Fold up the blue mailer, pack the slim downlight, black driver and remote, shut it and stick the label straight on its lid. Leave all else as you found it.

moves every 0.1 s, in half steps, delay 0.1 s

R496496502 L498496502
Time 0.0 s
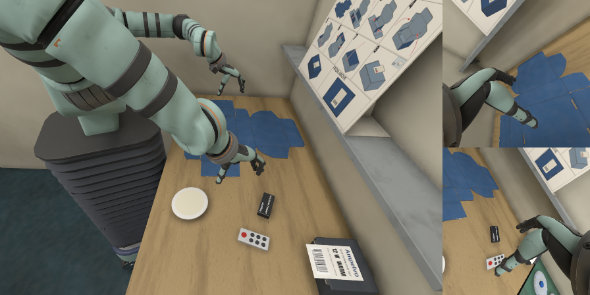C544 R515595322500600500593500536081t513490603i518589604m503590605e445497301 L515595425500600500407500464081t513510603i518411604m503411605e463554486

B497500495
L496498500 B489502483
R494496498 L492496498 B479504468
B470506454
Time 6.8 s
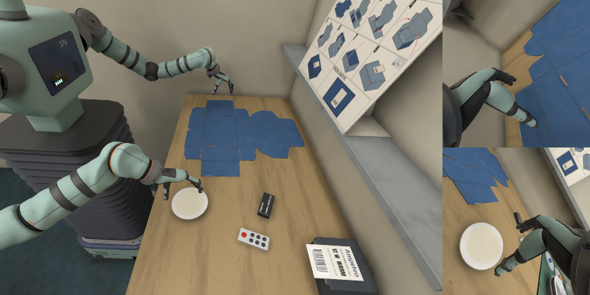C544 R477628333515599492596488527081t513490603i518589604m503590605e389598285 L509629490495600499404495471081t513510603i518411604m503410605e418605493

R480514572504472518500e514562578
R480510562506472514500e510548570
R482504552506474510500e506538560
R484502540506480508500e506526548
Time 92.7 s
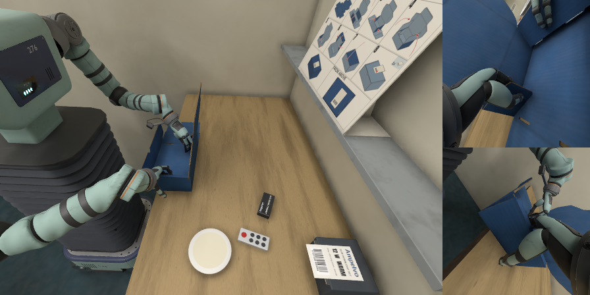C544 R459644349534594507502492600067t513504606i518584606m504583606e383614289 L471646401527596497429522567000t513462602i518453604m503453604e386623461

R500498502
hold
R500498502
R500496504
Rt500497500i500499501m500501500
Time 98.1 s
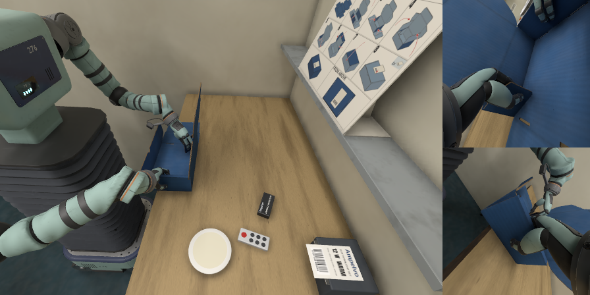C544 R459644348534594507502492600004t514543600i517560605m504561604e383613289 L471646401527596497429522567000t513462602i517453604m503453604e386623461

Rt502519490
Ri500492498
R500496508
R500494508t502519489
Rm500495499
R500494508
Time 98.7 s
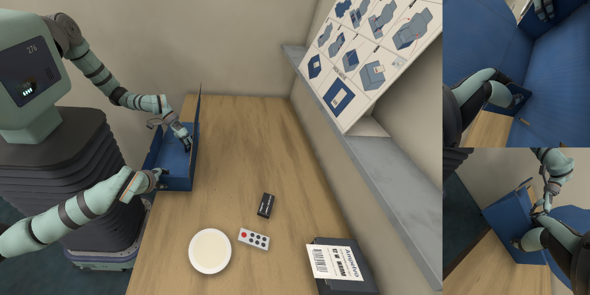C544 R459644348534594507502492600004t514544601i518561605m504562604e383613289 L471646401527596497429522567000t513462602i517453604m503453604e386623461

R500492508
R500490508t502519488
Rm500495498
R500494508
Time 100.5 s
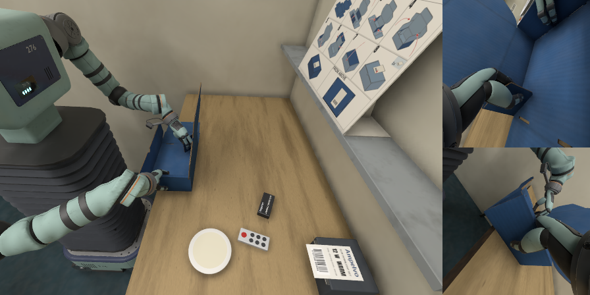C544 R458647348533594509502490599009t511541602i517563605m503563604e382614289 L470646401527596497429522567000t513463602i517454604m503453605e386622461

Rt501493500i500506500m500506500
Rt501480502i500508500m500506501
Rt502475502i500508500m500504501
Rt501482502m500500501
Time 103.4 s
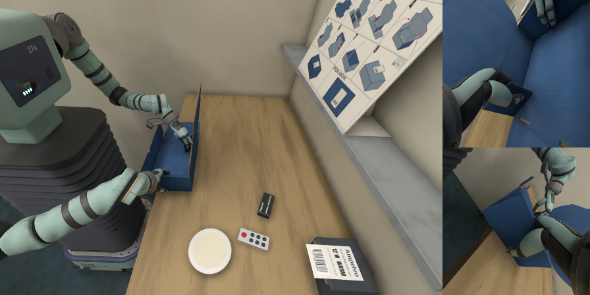C544 R459647349534594508502491600025t513528605i517571605m503560606e383614290 L471646401527596497429522567000t514463602i517453605m504453605e386623461

Rt500504500
Rt500504500
Rt500504500
Rt500505500
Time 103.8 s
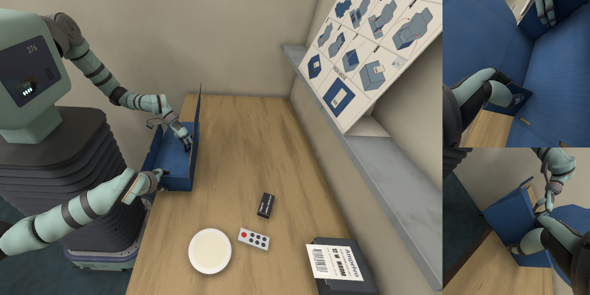C544 R459647349534594508502490600021t513532605i517571605m503560606e383614290 L471646401527596497429522567000t514463602i517453605m504453605e386622461

Rt500502499i500498500m500498499
Rt500506498i500494500m500496499
Rt500502500i500495500m500495500
Rt500498500i500495500m500496500
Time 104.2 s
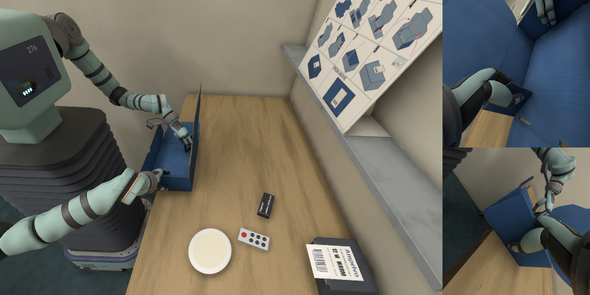C544 R459647349534594508502490600014t513536604i517567605m503557605e383614290 L471646401527596497429522567000t514463602i517453605m504453605e386622461

Ri500495500m500501500
R502504502t500488500i500490500m500498500
R502502500t500483500i500497500m500504500
R502500500t500483500i500502500m500507500
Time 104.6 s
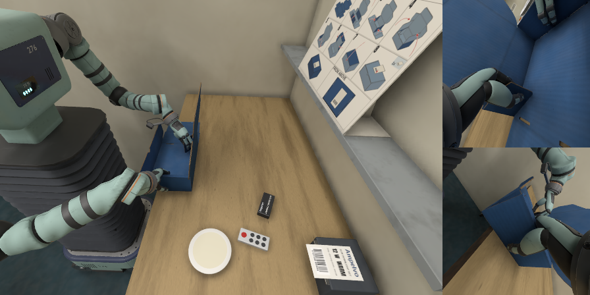C544 R459647349534594508502491600016t513530605i517559605m503557605e383614290 L471646401527596497429522567000t514463602i517453605m504453605e386623461

Rm500508500
Rm500504500
hold
R500500502m500499500
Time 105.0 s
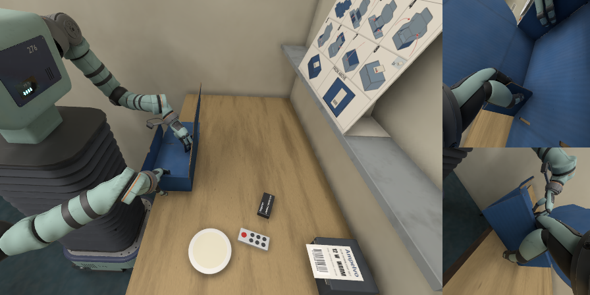C544 R459647349534594508502491600035t513516604i517563605m503564605e383614290 L471646401527596497429522567000t514463602i517453605m504453605e386623461

R500496502
R500492502
R502490504e502504506
R500492506
R500496508
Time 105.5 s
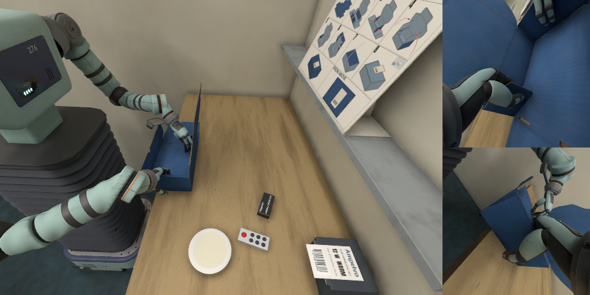C544 R459645350534594507502491600035t513516604i517563605m503563605e383614290 L471646401527596497429522567000t514463602i517453605m504453605e386623461

R500498510t500501500i500499500m500499500
R500504508
R500510502i500499500
R500512500t500504499i500497499m500498499
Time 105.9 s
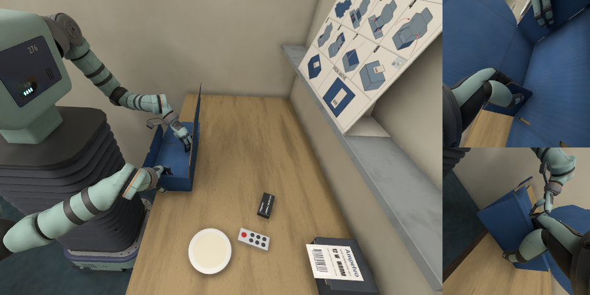C544 R459645351534594507502492600034t513516604i517563605m503563605e383615291 L471646401527596497429522567000t514463602i517453605m504453605e386623461

R500512500t500508499i500494499m500497499
R500512500t501512498i500492499m500496499
R498512500t501510498i500493499
R500510498t500495501i500501501m500500501
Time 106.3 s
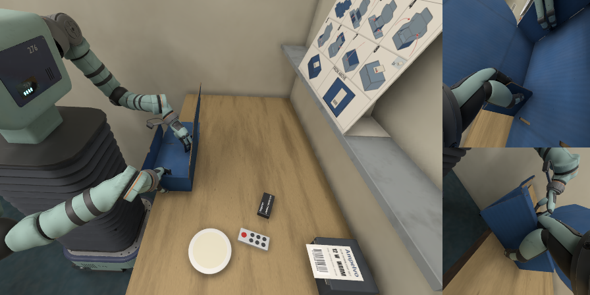C544 R459648352534594507502491600024t513523603i517559605m503560605e383615292 L471646401527596497429522567000t514463602i517453605m504453605e386623461

Ri500504501
Rt499491502i501504501
Rt500496501i501502500
Rt500499500
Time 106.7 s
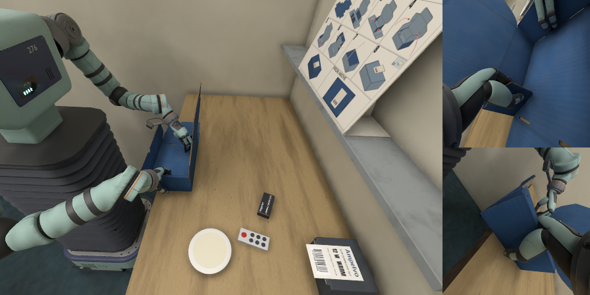C544 R459648352533594507503492600029t513519604i518561606m503560606e383615292 L471646401527596497429522567000t514463602i517453605m504453605e386623461

R500504498
R500494496i499499500
R500486496t500501500i499498500
R500482498t500506499i499495499m500497499
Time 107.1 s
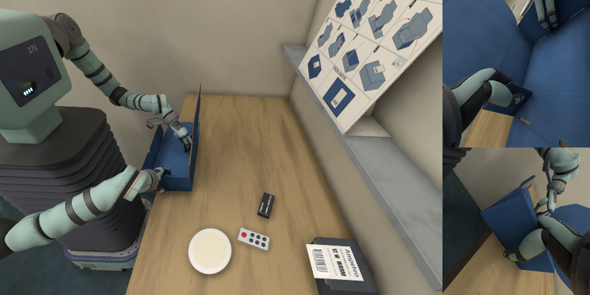C544 R459648351533594507503492600031t513518604i518562606m503561606e383615292 L471646401527596497429522567000t514463602i517453605m504453605e386623461

R500482500t501514497i500491498m500494498
Rt502520494i500487496m500492497
Rt501515495i500489497
Rt501512496i500490498m500494499
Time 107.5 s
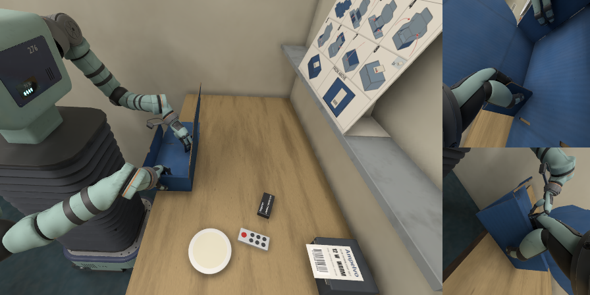C544 R459645351534594507502492600015t514529602i518556604m503556604e384614291 L471646401527596497429522567000t514463602i517453605m504453605e386623461

R500496502t502517493i499489497m500494499
hold
Rt502518492i499490496m500495498
Rt502519492i500489496m501494498
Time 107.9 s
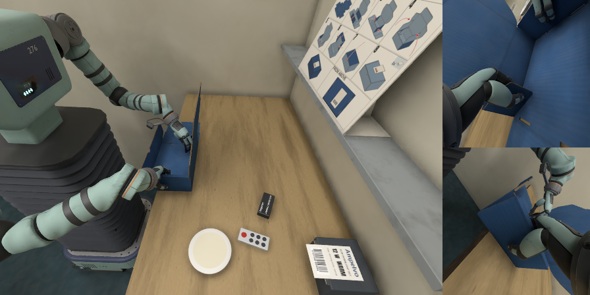C544 R459645351534594507502492600005t514533602i517549603m503551603e384614290 L471646401527596497429522567000t514463602i517453605m504453605e386623461

hold
Rt502520491i500488496m500494498
hold
hold
Rm501494498
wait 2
R500504502t502518492i500490496
R500510502t501515494i500492497m500495498
R500514500t501512496i500494498m500496499
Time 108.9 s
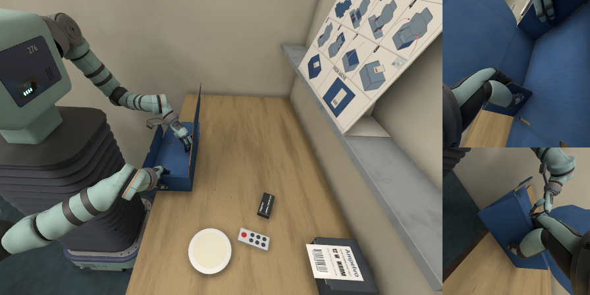C544 R459645351534594507502491600004t513533602i518549604m504550604e383614290 L471646401527596497429522567000t514463602i517453605m504453605e386623461

R500520500t501511496i499495498m500497499
R502522500t502509497
R502520500i500496498
R502524500t503508497i500496499
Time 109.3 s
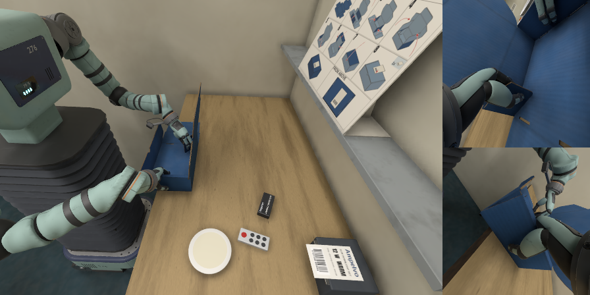C544 R459647351534594507502491600005t512532602i517549604m504550604e383615291 L471646401527596497429522567000t514463602i517453605m504453605e386623461

R502526498t502508497m500498499
Ri500496499
hold
R502522496m500499500
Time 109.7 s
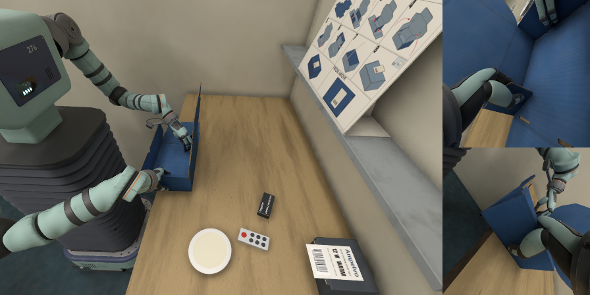C544 R459648351534594506503492600005t511531603i518548604m504550604e383615291 L470646401527596497429522567000t514463602i517454605m504453605e386623461

hold
Rt503508498 L502512500t503486494i500515493m500505498
R502518498 L500506500t501495498i500505498m500502499
R502514498 L500498502t500501500i499500500m500499500
R502510498 Lt500501500i499499500m500499500
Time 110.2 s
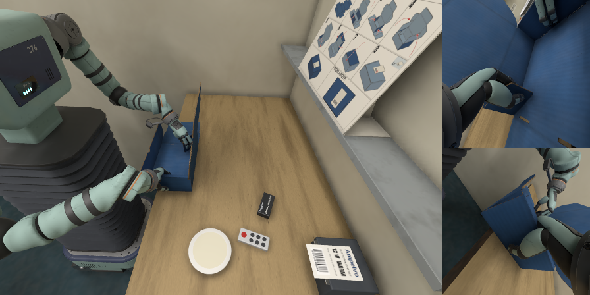C544 R459648351533594506503492600006t511531603i518548604m504550604e383615291 L470646402527596497429522567000t513463603i518453605m504452605e386623461

R502506498 Lt500502500i499498500m500498500
Rt502510497i499496499m500497499 Lt500502500i500498500m500498500
Lt500507500i500494500m500495500
Lt500515501i501490500m500491500
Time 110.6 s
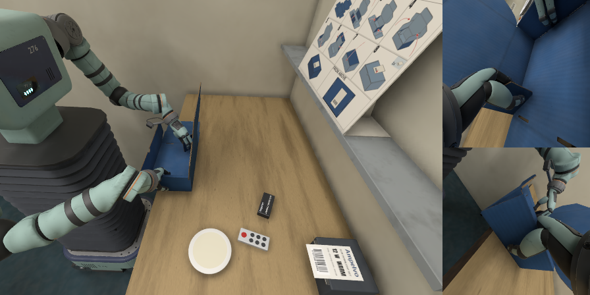C544 R459648351534594506503492600005t512531603i517549604m504550604e383615291 L470646402526597497429521567004t513466603i517450605m504449605e386623461

Ri500495498 Lt500517501m500492500
Lt500516500
L500494500t500509500
L498470500t500502500i500498500m500498500e502500492
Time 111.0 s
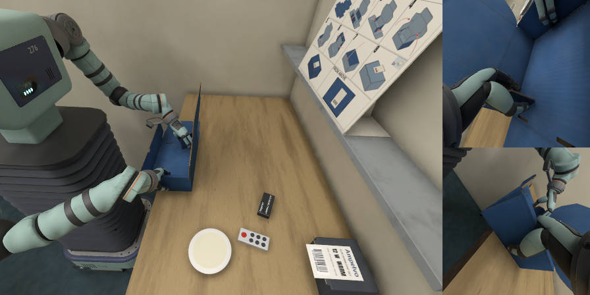C544 R459648351534594507503492600005t512531603i517549604m504550604e383615291 L470646402526597497429521567031t513484604i518441605m504441605e386623461

L498444500t500499501i500497500m500497500
L500434500t500497501m500497500
L500436498t500500501i500496500m500496500
L490442498496496502500
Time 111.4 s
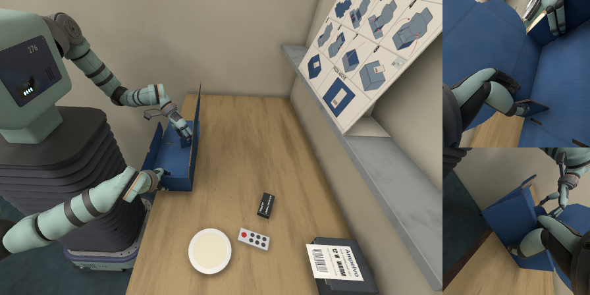C544 R459648351534594507503492600005t512531603i517549604m504550604e383615291 L470634402526597497429521567035t513485605i518438605m503438605e388622460

L478450496492490506500t500501500i500497500m500497500
L460462492490484510500t500504500i500495501m500495500e484510480
L446474488486478512500t500502499i500498500m500498500e480508494
L442484480490476514500t500505500i500496500m500496500e486504500
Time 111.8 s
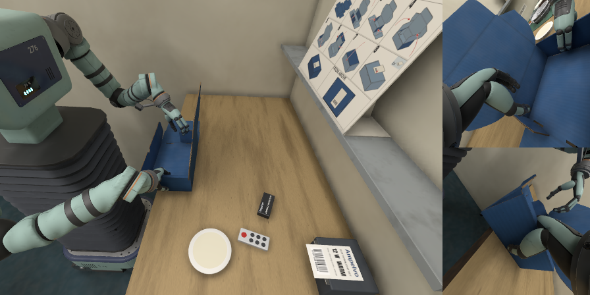C544 R459648351534594507503492600005t512531603i517549604m504550604e383615291 L463624400521597493422521558042t513487605i518433605m503433605e388623457

L440492476496474518500e496502492
L442500470502474520500t500503500e502502480
L444506466506476520500e506502468
L446508468508476518500e504502464
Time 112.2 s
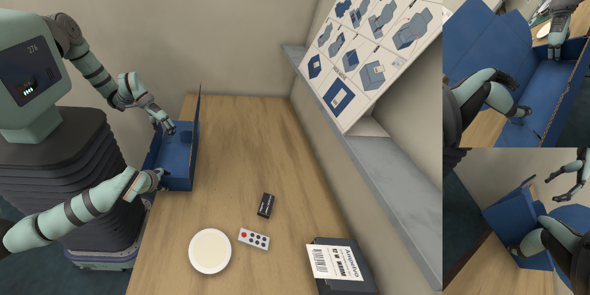C544 R459648351534594507503492600005t512531603i517549604m504550604e383615291 L450624395510599494409511541048t513491605i518431605m503431605e386623455

L452512470508478516500e502502466
L470524480506486510500e508498496
L488538492502494506500e514494528
L498544500e510494536
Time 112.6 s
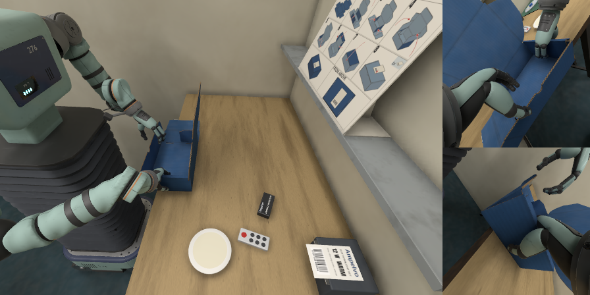C544 R459648351534594507503492600005t512532603i517549604m504550604e383615291 L441628389501600500404501528048t513491604i518431605m503430605e387624451

Rt501509497 L502542502e504496530
L508524500e504496516
L514506500e508494504
L516498500e512494500
